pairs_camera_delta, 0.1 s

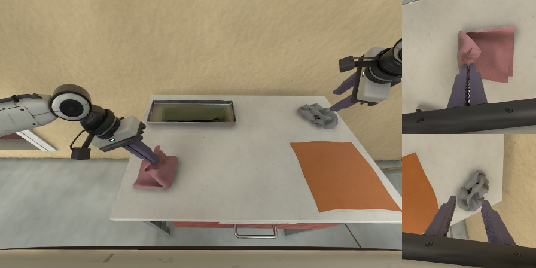R 455 -114 515, 23 19 96, 29 -95 12, 50. L -154 81 497, 41 56 72, -91 28 31, 3. Base. Head 0 52. Camera 1327, 0 -62 -79

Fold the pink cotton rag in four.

R: position x=+0 y=+0 z=+0 | L: position x=-17 y=+8 z=+9 rotation rx=-0.1 ry=+3.4 rz=-2.7 grip=-3 | head pan=+0.0 tilt=+0.1
